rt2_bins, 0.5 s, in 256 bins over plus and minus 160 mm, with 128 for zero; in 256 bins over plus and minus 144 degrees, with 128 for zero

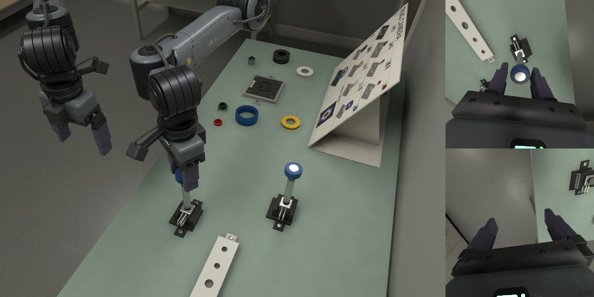R 386 70 1048, 0 0 -100, 0 100 0, 94. L 368 290 1015, 0 0 -100, -57 -82 0, 46. Base. Camera 761 533 1563, -65 -26 -72, -38 92 0

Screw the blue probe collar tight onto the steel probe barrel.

0 128 128 128 128 128 128 0 128 128 128 128 128 159 191 128 128 128
